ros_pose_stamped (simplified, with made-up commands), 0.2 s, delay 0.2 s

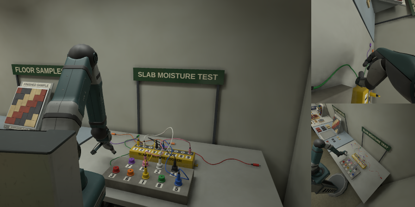R 569 10 60, 35 -43 -83, 78 63 0, 10, tips 17 29 106, 18 65 107, 6 43 74. Base. Camera -420 -315 597, 96 9 -25, 9 -100 0
pose: {position: {x: 0.5686, y: 0.0096, z: 0.0599}, orientation: {x: 0.412, y: 0.864, z: -0.125, w: 0.260}}
gripper: {position: 0.0096}
thumb: {thumb_x: 0.0173, thumb_y: 0.0292, thumb_z: 0.1062}
index: {index_x: 0.0176, index_y: 0.0646, index_z: 0.1073}
middle: {middle_x: 0.0062, middle_y: 0.0431, middle_z: 0.0743}
base: {forward: 0.0000, left: 0.0000, turn_left: 0.000}

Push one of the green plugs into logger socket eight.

pose: {position: {x: 0.5717, y: 0.0167, z: 0.0354}, orientation: {x: 0.411, y: 0.866, z: -0.123, w: 0.258}}
gripper: {position: 0.0099}
thumb: {thumb_x: 0.0172, thumb_y: 0.0290, thumb_z: 0.1063}
index: {index_x: 0.0171, index_y: 0.0646, index_z: 0.1073}
middle: {middle_x: 0.0058, middle_y: 0.0433, middle_z: 0.0744}
